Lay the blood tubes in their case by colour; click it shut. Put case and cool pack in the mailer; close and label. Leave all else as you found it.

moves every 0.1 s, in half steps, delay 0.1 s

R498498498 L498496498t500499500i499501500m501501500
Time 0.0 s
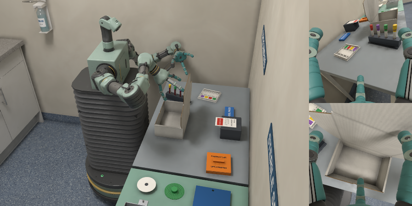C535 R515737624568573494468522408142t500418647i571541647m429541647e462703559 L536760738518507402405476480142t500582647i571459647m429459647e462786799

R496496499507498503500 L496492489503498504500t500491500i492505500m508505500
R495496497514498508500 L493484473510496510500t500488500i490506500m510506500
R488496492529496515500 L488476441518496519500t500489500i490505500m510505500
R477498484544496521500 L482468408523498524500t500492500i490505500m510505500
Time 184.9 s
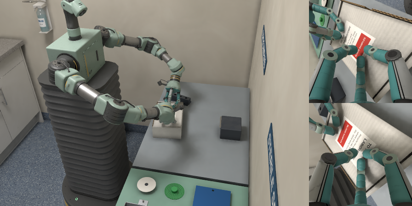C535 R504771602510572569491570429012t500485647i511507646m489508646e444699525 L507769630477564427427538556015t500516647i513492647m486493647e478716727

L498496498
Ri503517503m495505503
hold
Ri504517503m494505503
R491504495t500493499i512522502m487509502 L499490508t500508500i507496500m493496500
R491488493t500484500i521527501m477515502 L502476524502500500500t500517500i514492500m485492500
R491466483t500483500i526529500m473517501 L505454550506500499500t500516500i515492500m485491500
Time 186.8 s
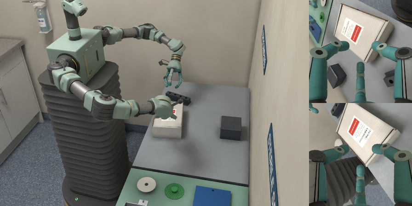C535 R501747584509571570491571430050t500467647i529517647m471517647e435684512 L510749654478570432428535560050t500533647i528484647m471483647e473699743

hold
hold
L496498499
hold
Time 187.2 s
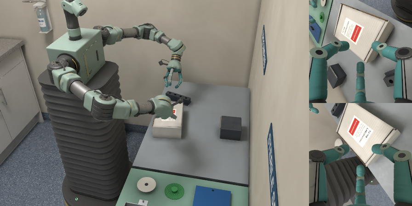C535 R501747584509571570491571430050t500467647i529517647m471517647e435684512 L510749654478570432428535560050t500533647i528484647m471483647e473699743

hold
L496496499
hold
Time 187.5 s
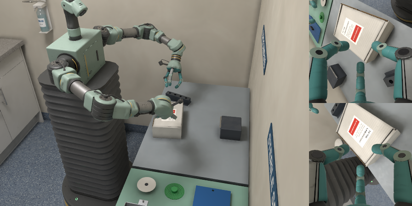C535 R501747584509571570491571430050t500467647i529517647m471517647e435684512 L510749654478570432428535560050t500533647i528484647m471483647e473699743

hold
hold
hold
hold
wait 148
done
